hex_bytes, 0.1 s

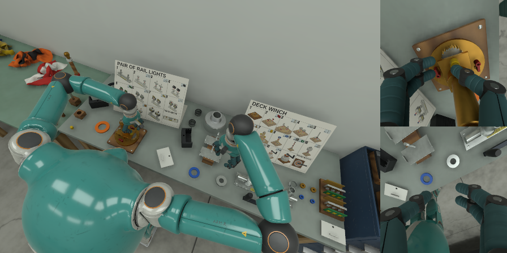R 195 694 321, 0 100 1, 68 0 -73, 38, tips 0 -28 146, 12 27 147, -12 26 146. L -225 865 548, -7 100 5, -70 -1 -71, 23, tips 0 20 143, 12 -21 147, -12 -21 146. Base. Camera 954, 7 83 56, 100 -9 0

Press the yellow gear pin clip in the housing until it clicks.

800800800800800800B2C8008008008008008008008008007FA8007C1800800800C98800800800800800800800800800800800800
